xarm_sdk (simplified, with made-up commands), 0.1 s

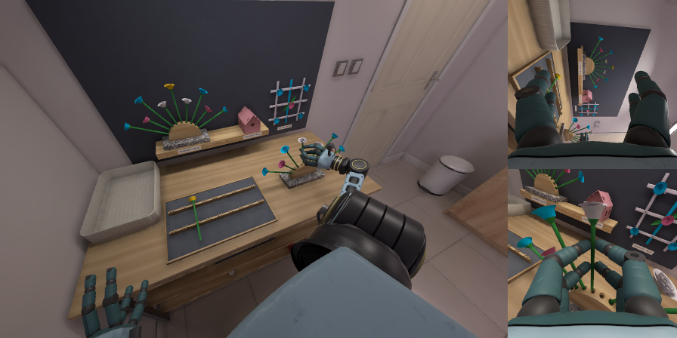R 354 -653 191, 99 1 -12, 3 -97 24, 3, tips 19 -9 131, 19 10 131, -19 10 131, -19 -10 131. L 397 70 197, 89 -46 6, -2 8 100, 112, tips 19 66 131, 19 -66 131, -19 -66 131, -19 66 131. Base. Head -47 43. Camera 108 -62 652, 50 -53 -69, -73 -68 0
right.set_servo_cartesian([354.3, -653.1, 191.4, 116.4, -74.2, 64.8])
right.set_gripper_position(19)
right.move_thumb(18.6, -8.5, 130.8)
right.move_index(18.6, 10.2, 131.0)
right.move_middle(-18.6, 9.5, 130.7)
right.move_ring(-18.6, -9.7, 130.5)
left.set_servo_cartesian([397.1, 69.9, 197.3, 86.7, 3.5, 62.4])
left.set_gripper_position(850)
left.move_thumb(18.6, 66.1, 131.0)
left.move_index(18.6, -66.1, 131.0)
left.move_middle(-18.6, -66.1, 131.0)
left.move_ring(-18.6, 66.1, 131.0)
base.move(0.0, 0.0, 0.0)
head.move(-47.1, 43.2)

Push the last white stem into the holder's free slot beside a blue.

right.set_servo_cartesian([362.8, -654.3, 187.4, 115.2, -74.1, 64.9])
right.set_gripper_position(0)
right.move_thumb(18.6, -6.2, 129.9)
right.move_index(18.6, 6.9, 129.7)
right.move_middle(-18.6, 6.7, 129.6)
right.move_ring(-18.6, -7.2, 129.3)
left.set_servo_cartesian([397.0, 69.9, 197.5, 86.7, 3.6, 62.3])
base.move(-0.1, -0.2, 0.0)
head.move(-47.0, 43.2)
